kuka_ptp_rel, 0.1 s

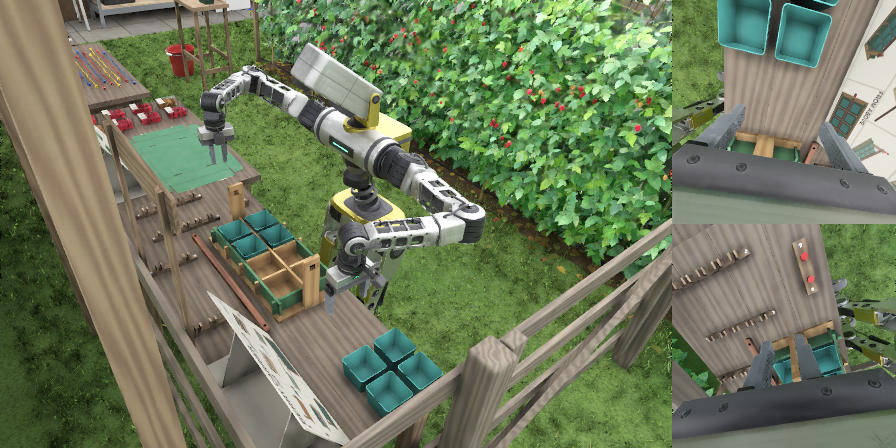R joints 132 76 -121 116 -77 95 -41, 360 -347 242, 0 0 -100, -98 20 0, 28. L joints 112 76 -109 102 98 -90 -67, 405 391 198, 0 -4 -100, 100 -6 0, 95. Torso joints 466. Base. Camera 993 1016 1105, -52 -60 -61, -78 63 4

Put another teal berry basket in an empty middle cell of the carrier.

L: PTP_REL {A1 -1.80, A2 0.49, A3 -0.27, A4 -3.32, A5 -0.95, A6 1.50, A7 -3.74}
